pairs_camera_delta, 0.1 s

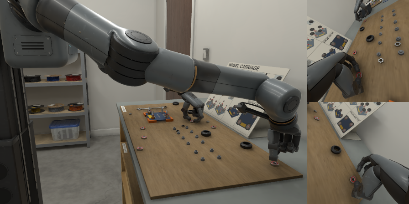R 357 159 657, 0 97 23, 73 -16 67, 15, tips 17 25 108, 26 68 109, 6 44 75, -13 40 67. L 181 90 1048, 0 97 23, -81 -14 57, 7, tips 17 -29 107, 25 -60 109, 6 -44 71, -13 -41 63. Base. Camera 1243, 0 -97 -23

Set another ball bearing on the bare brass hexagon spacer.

R: position x=+0 y=+0 z=+0 grip=+1 thumb thumb_x=+0 thumb_y=+0 thumb_z=+0 index index_x=+0 index_y=+0 index_z=+0 middle middle_x=+0 middle_y=+0 middle_z=-1 ring ring_x=+0 ring_y=+0 ring_z=+0 | L: position x=+0 y=-5 z=+0 grip=-7 thumb thumb_x=+0 thumb_y=-4 thumb_z=-2 index index_x=+0 index_y=+6 index_z=-3 middle middle_x=+0 middle_y=+0 middle_z=-3 ring ring_x=+0 ring_y=+0 ring_z=-3 | base forward=+0 left=+0 turn_left=+0.0
